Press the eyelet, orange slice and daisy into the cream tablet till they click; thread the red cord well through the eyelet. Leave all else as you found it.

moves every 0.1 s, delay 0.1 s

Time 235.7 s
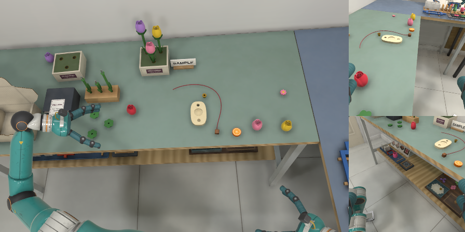C563 R551745290432551553560497580126t500425646i512574647m488574647e579764202 L409747365590543510513496401126t500575645i512426647m488426647e341771307

hold
R499499505 L503497500
R497498513 L509491501
R495498525 L519483502
R494500536 L528475503
R494502536 L535473503
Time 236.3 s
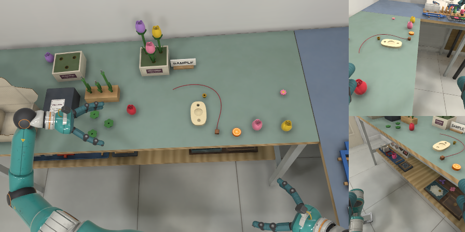C563 R549744298432551553560497580126t500425646i512574647m488574647e581762206 L415742366590543510513496401126t500575645i512426647m488426647e341769310

R495503527 L538474503
R497502516 L533479502
R498501506 L524486501
L513493501
hold
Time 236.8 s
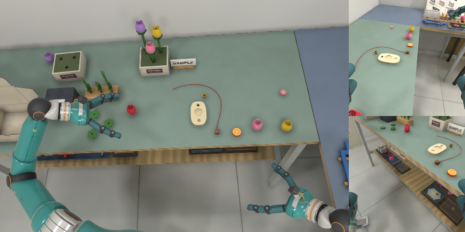C563 R547745308432551553560497580126t500425646i512574647m488574647e585759215 L432731367590544509512496401126t500575645i512426647m488426647e344758323

hold
hold
B504500502
B515500506
B529501511
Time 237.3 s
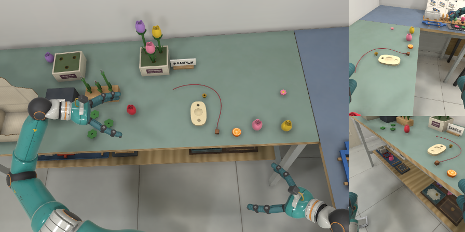C563 R547745309432551553560497580126t500425646i512574647m488574647e585759215 L431731368590543510513496401126t500575645i512426647m488426647e344758324

B543501516
B553501520
B558502522
B559502523
B556502522
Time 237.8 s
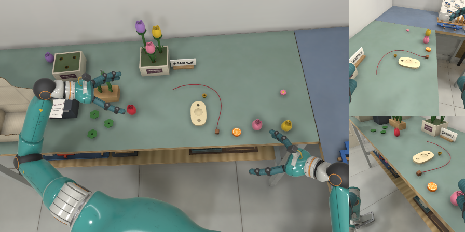C563 R551745344428551548554497584126t500425646i512574647m488574647e596759254 L431731394589543517521496402126t500575645i512426647m488426647e347758343

B549501519
B539501515
B526500511
B512500505
hold
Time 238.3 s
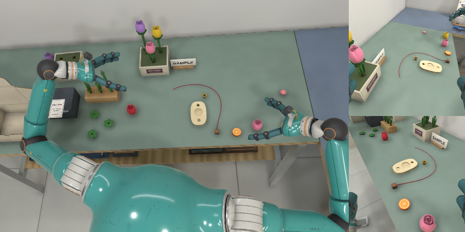C563 R552746367426551544549498587126t500425646i512574647m488574647e602759279 L429731411588543521525496403126t500575645i512426647m488426647e348758355

hold
hold
hold
hold
hold
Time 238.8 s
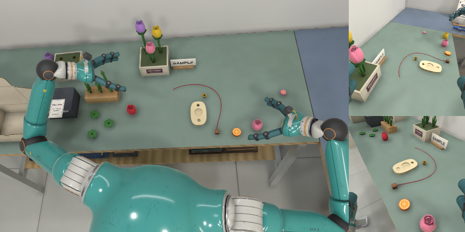C563 R552745366426551544549497587126t500425646i512574647m488574647e601759279 L429731410588543521525496403126t500575645i512426647m488426647e348758355

R499500500500500497500t500502500i500498500m500498500 L502500500500500502500t500497500i500503500m500503500
R499501501500499494500t500511500i500489500m500489500 L504501500500499504500t500489500i500511500m500511500
R498501502500498489500t500512500i500488500m500488500 L507502500500498506500t500488500i500512500m500512500
R496502503501497484500t500510499i500489499m500489499 L509503500500497509500t500490500i500511500m500511500
R495502503501496480500t500507499i500490499m500490499 L513504500501496512500t500492500i500511500m500511500
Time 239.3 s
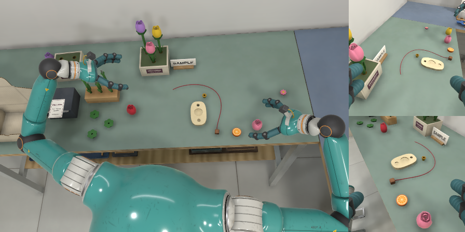C563 R551746367434562542546489588107t500437646i512561647m488561647e604752281 L432732410583551523528499404107t500563646i512439647m488439647e347753357

R494503503500495477500t500506500i500489500m500489500 L516505500501496514500t500494500i500511500m500511500
R494503504499494476500t500506500i500488500m500488500 L518506500501495515500t500494500i500511500m500511500
R494503504499493476500t500506500i500487500m500487500 L519507501502494516500t500494500i500511500m500511500
R494503504499493478500t500508500i500488500m500488500 L518507500503494515500t500493500i500511500m500511500
R494504503499494479500t500508500i500488500m500488500e500467523 L517506500503494514500t500492500i500511500m500511500e510462516
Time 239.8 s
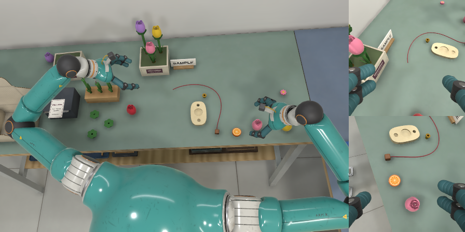C563 R549749369459584536530475592083t500445645i512545646m488545646e608733288 L440736411565570531535509407084t500554646i512453647m488453647e346736362

R494504503498494479500t500509500i500488500m500488500e496489535 L517507501503494514500t500492500i500512500m500512500e518477525
R493504504498492478500t500509500i500489500m500489500e494497544 L519508501504493514500t500491500i500512500m500512500e528489532
R493505505498491478500t500509500i500495500m500495500e491498545 L521510501505493513500t500491500i500512500m500512500
R493506504498489479500t500509500i500496500m500496500 L522510500506494512500t500491500i500512500m500512500
R492508504498486482500t500512500e489502536 L523510500506494510500t500489500i500512500m500512500
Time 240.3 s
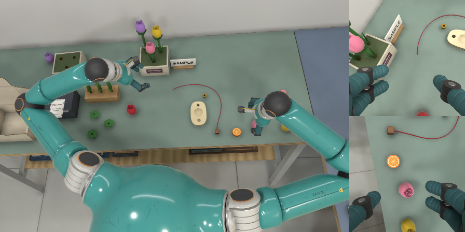C563 R546752370491595529505471596056t500459646i512532647m488532647e605724307 L450740411540581543541526413054t500542646i512470647m488470647e357724376

R491511504499484485500t500503500i500496500m500496500e491499526 L525511500506494507500t500488500i500506500m500506500
R491513503499481489500t500501500i500499500m500499500e495495514 L525513501505495503500t500487500i500505500m500505500
R491515502499479492500t500502500i500499500m500499500e496497508 L526514501504497499500t500487500
R492517502497478494500t500512498i500493499m500493499 L526515501503498497500t500495499i500506499m500506499
R492518502496478495500t500505500i500501500m500501500 L527515501501498496500i500501500m500501500
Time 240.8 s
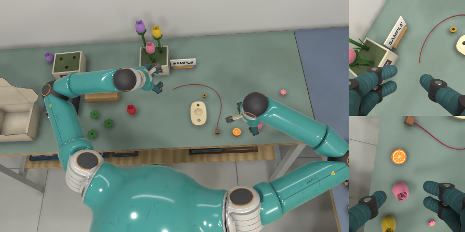C563 R542760372504597526462478590043t500468645i512528647m488528647e601725320 L465748412531578554547537420025t500523646i512481647m488481647e378729391

R492519502494478496500 L527517501499499496500t500497500
R493518501491479498500 L526516502497499496500i500499500m500499500
R493519500489479498500 L525516502495499497500t500497500
R493520500489479499500t500499500 L526516502492499499500
R494518500490481500500e494507510 L526516502490499502500
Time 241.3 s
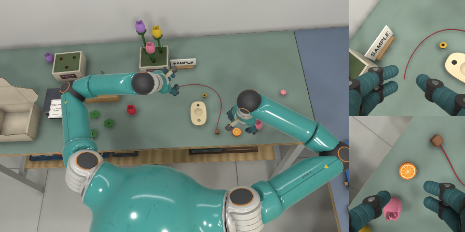C563 R538770372501599511428493569042t500470646i512530647m488530647e597731326 L479757412533581549550528418022t500520646i512481647m488481647e391736395

R495516499492484500500e495499508 L525516502488498504500
R496512499494488500500e498498505 L525515502486498506500
R497508500496492500500 L525515502485498507500
R498504500498495500500 L525516502484498509500e537494504
L525516503485498509500e537487503
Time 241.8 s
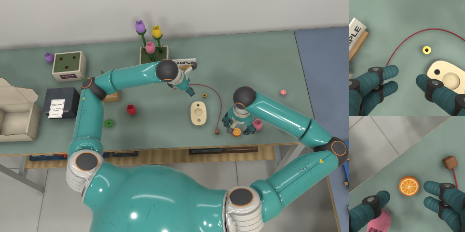C563 R536776372500600500416500554043t500469646i512530647m488530647e595732330 L493766413521594526551512415022t500520645i512481647m488481647e410737398

L524516503486498509500e536484501
L523515502487498509500e538487499
L520513502489498508500
L516512501491498507500
R500500500 L512508501493499505500
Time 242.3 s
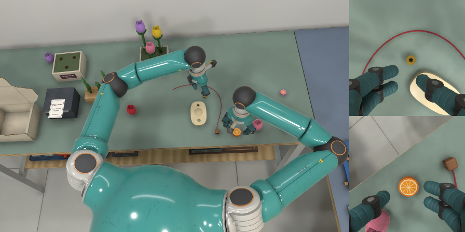C563 R536776372500600500415500553043t500469646i512530647m488530647e595732330 L503774414505600506553502415022t500520645i512481647m488481647e426732397

L509505501496499503500e515496496
L505503501498499502500e508494498
hold
hold
hold
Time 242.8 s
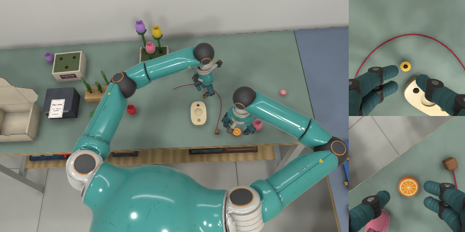C563 R536776372500600500415500553043t500469646i512530647m488530647e595732329 L506776414500600500554500416022t500520645i512481647m488481647e434730396

R501502501 L500503500
R501506501 L501507500
R501511502 L501512501
R501514502 L501516501
R500515502 L501518501
R500513501 L501516501
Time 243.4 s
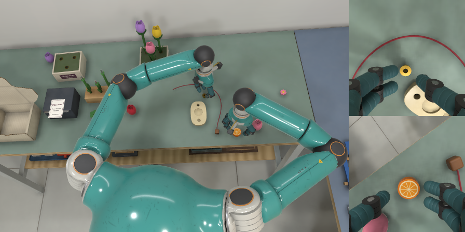C563 R536781373500600500415500553043t500469646i512530647m488530647e595734329 L507781414500600500554500416022t500520645i512481647m488481647e435733395

R500510500 L500511500
R500506500 L500507500
hold
R500501500
Rt500504500i500496500m500496500 Lt500496500i500504500m500504500
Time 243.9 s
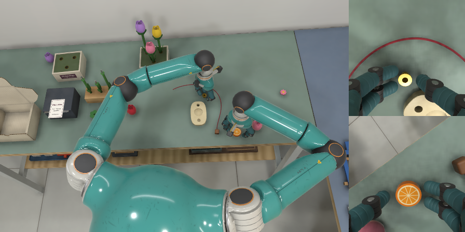C563 R536785373500600500415500553043t500469646i512530647m488530647e595736329 L507786414500600500554500416022t500520645i512481647m488481647e435735395

Rt500505500i500495500m500495500 Lt500495500i500505500m500505500
Rt500505500i500495500m500495500 Lt500495500i500505500m500505500
Rt500505500i500495500m500495500 Lt500495500i500505500m500505500
Rt500505500i500495500m500495500 Lt500495500i500505500m500505500
Rt500505500i500495500m500495500 Lt500495500i500505500m500505500
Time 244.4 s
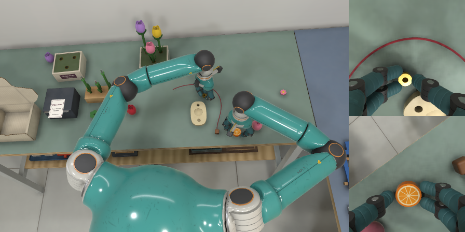C563 R536785373500600500415500553031t500476645i512524647m488524647e595736329 L507786414500600500554500416011t500514646i512487647m488487647e434735395

Rt500501500i500495500m500495500 Lt500500499i500503500m500500499
Rt500503499i500498499m500498499 Lt500496498i500503498m500503498
Rt500505498i500497499m500497499 Lt500495497m500504498
Ri500498499m500498499 Lt500495498m500503499
Rt500506498i500497499m500497499 Lt500496499i500501500
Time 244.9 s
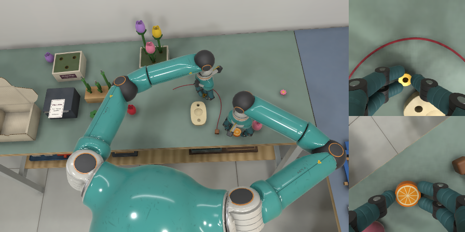C563 R536785373500600500415500553027t500477645i512522647m488522647e595736329 L507786414500600500554500416008t500513645i512489646m488488646e434735395

Ri500496499m500496499
hold
Li500503499
L500498500
L499494499
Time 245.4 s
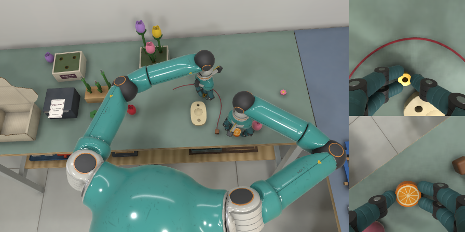C563 R536785373500600500415500553027t500478645i512522647m488522647e595736329 L507786414500600500554500416008t500513645i512488647m488488646e434735395

L497490495
L493487489
L489487481
L486489478e483497504
L487493480m500503499e484492504
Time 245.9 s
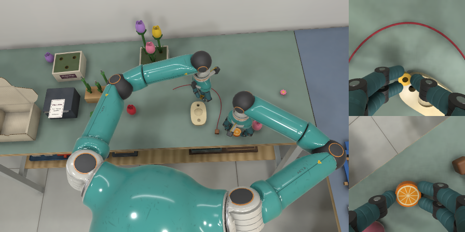C563 R536785373500600500415500553027t500478645i512522647m488522647e595736328 L503780408500600500554500416008t500513646i512489647m488488646e431733396

L491497485t500496498i500503499e488492503
L495499492
hold
hold
Lm500502500
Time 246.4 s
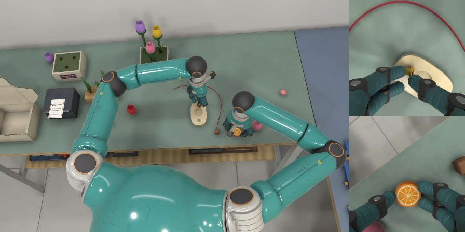C563 R536785373500600500415500553027t500478645i512522647m488522647e595736329 L500778403500600500554500416002t500510644i512491646m488490646e425731398

Lt500500502i500502501m500501501
Lt500499502i500503501m500503501
Lt500498502i500504501m500504501
Lt500505500i500494500m500495500
L500500500500502500500t500514500i500485500m500485500
L500501501500503500500t500515500i500484500m500484500
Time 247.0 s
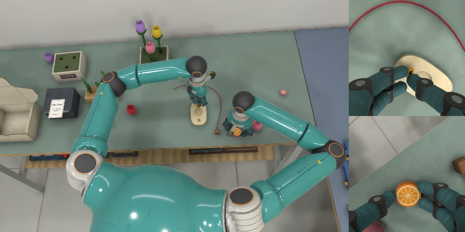C563 R536785373500600500415500553027t500478645i512522647m488522647e595736329 L500778403500600500554500416003t500511646i512491647m488491647e425731398

L499501503500505500500m500489500
L498502504500506500500
L497503504500506500500
L498504504500505500500
L499505503500503500500
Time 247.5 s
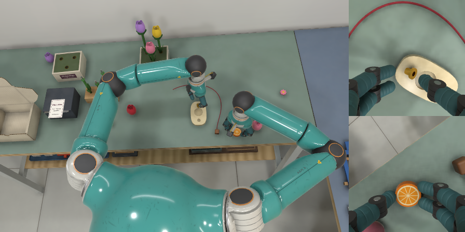C563 R536785373500600500415500553027t500478645i512522647m488522647e595736329 L499779404500600500546500411029t500524646i512477647m488477647e425731398

L499506502500502500500
L499505501
hold
L500501500
hold
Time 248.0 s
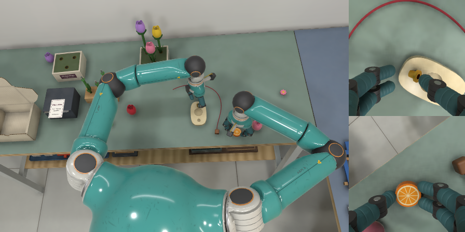C563 R536785373500600500415500553027t500478645i512522647m488522647e595736329 L498782405500600500543500410030t500524646i512477647m488477647e424732398

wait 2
L500500501
L499500502
L498501503
L497501504
L497500504
L498500504
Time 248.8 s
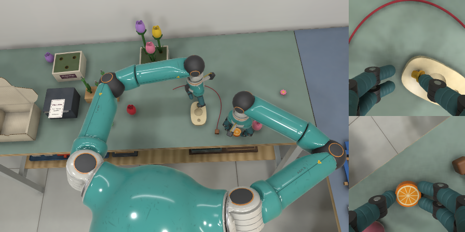C563 R536785373500600500415500553027t500478645i512522647m488522647e595736329 L498782407500600500543500410030t500524646i512477647m488477647e423732398

L499500504
L499500503
hold
hold
Lt500499499
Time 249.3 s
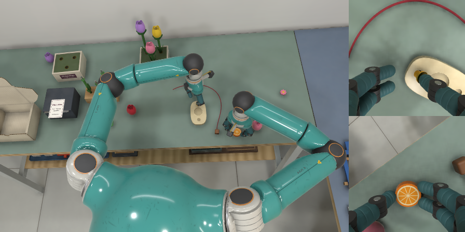C563 R536785373500600500415500553027t500478645i512522647m488522647e595736329 L497782408500600500543500410030t500525646i512477647m488477647e423732398

hold
hold
hold
hold
L499499501
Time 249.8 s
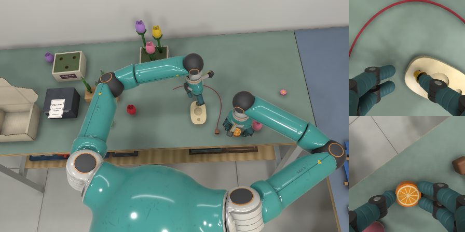C563 R536785373500600500415500553027t500478645i512522647m488522647e595736329 L497782408500600500543500410030t500524645i512477647m488477647e423732398

L499498502
L499498502
L499499502
L499499503t500500501
L499499503
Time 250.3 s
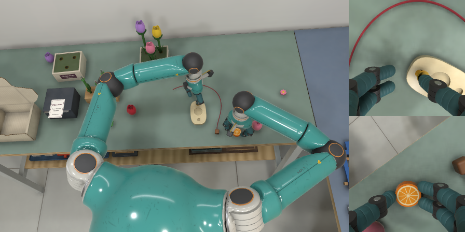C563 R536785373500600500415500553027t500478645i512522647m488522647e595736329 L497781409500600500543500410030t500524645i512477647m488477647e423732398

L499500502
L499500501
hold
hold
Lt500499499
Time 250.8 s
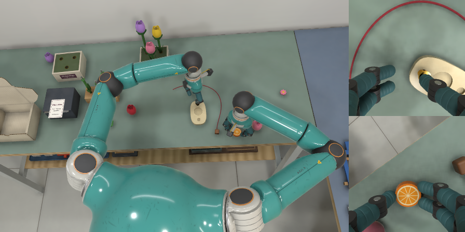C563 R536785373500600500415500553027t500478645i512522647m488522647e595736329 L496781410500600500543500410030t500525646i512477647m488477647e422731398

hold
hold
hold
hold
L500501501
hold
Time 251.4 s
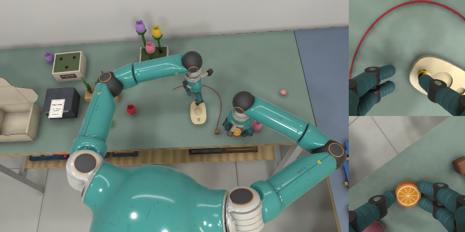C563 R536785373500600500415500553027t500478645i512522647m488522647e595736329 L496781410500600500543500410030t500524645i512477647m488477647e422731398

L499500502
L499500503
hold
L499501501t500499501
hold
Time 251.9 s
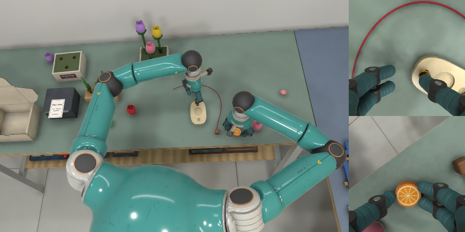C563 R536785373500600500415500553027t500478645i512522647m488522647e595736329 L496781411500600500543500410030t500524645i512477647m488477647e422731398

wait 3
L500501500
L500500500
L500499499
L501497498t500496500i500504500m500504500
L503496495t500496498i500503499m500503499
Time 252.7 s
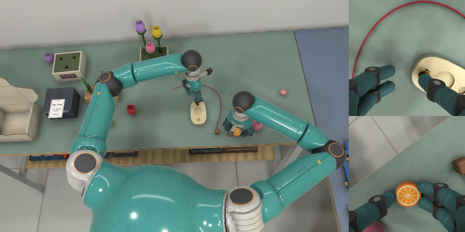C563 R536785373500600500415500553027t500478645i512522647m488522647e595736329 L496780411500600500543500410029t500523646i512477647m488477647e422731398

L505497491t500494498i500505499m500504499
L505499489t500499500i500502500m500502500
L505500489
L504501491
L503501494
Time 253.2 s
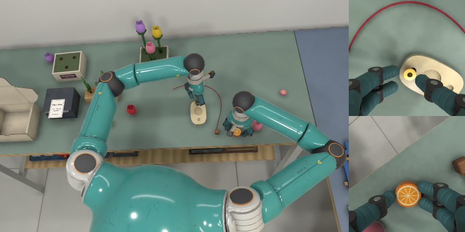C563 R536785373500600500415500553027t500478645i512522647m488522647e595736329 L498779406500600500543500410022t500520645i512481647m488481646e424731398

hold
hold
hold
L500502500
L500505500
L500507500
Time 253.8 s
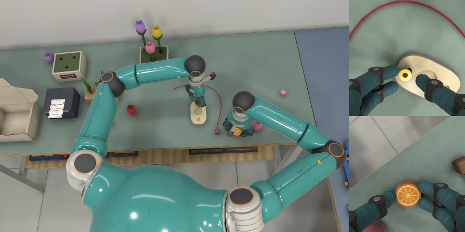C563 R536785373500600500415500553027t500478645i512522647m488522647e595736329 L499780405500600500543500410022t500520646i512481647m488481646e424731398

L500508500
L500507500
L500505500
hold
hold
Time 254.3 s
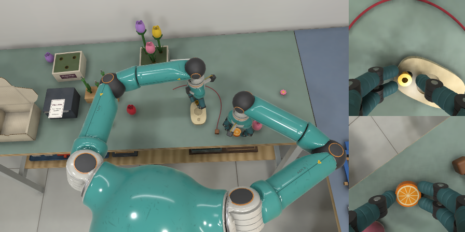C563 R536785373500600500415500553027t500478645i512522647m488522647e595736329 L499783405500600500543500410022t500520646i512481647m488481646e424733398

Lt500495500i500505500m500504500
Lm500505500
Lt500495500i500506500
Lt500495500i500506500m500505500
Lt500495500i500506500m500505500
Lt500499500i500501500m500505500
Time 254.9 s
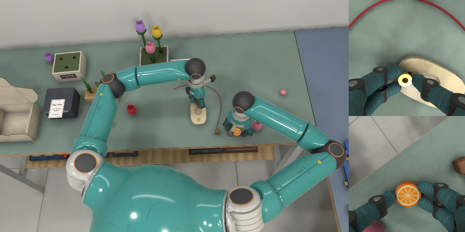C563 R536785373500600500415500553027t500478645i512522647m488522647e595736329 L499783405500600500543500410011t500514646i512487647m488486647e424733398

Lt500498499i500503499m500501500
Lt500494498i500505498m500502499
Lt500494498
Lt500495498i500504498
hold
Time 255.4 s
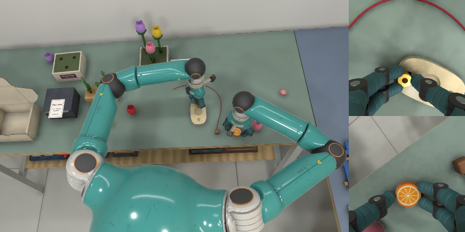C563 R536785373500600500415500553027t500478645i512522647m488522647e595736329 L499783405500600500543500410008t500513646i512488647m488488647e424733398

hold
L500499500
L501498499
L502499498
L502501497
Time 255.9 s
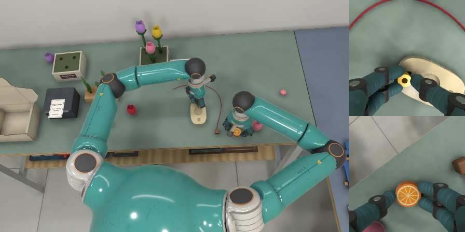C563 R536785373500600500415500553027t500478645i512522647m488522647e595736329 L499783404500600500543500410008t500513646i512488647m488488647e424733398

L501502498m500503499
L500503500
hold
L500501500m500503498
hold
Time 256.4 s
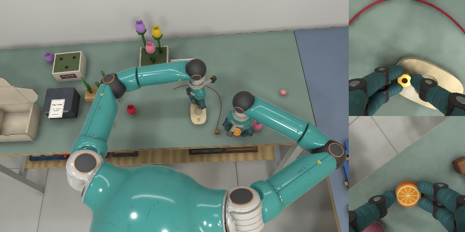C563 R536785373500600500415500553027t500478645i512522647m488522647e595736329 L499784404500600500543500410008t500513646i512488647m488488647e424733397

hold
hold
hold
Lt500498499i500502499m500502499
Lt500501500i500501500m500500501
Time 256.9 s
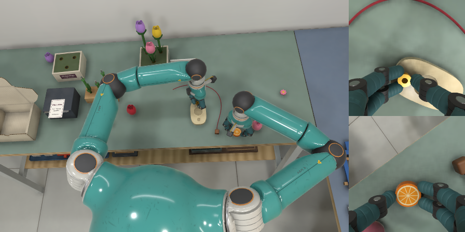C563 R536785373500600500415500553027t500478645i512522647m488522647e595736329 L499784404500600500543500410008t500513646i512488647m488488646e424733397

Lt500502500i500498500m500498500
Lt500503500i500497500m500497500
Lt500504500i500496500m500496500
Lt500505500i500494500m500495500
Li500496500m500497500
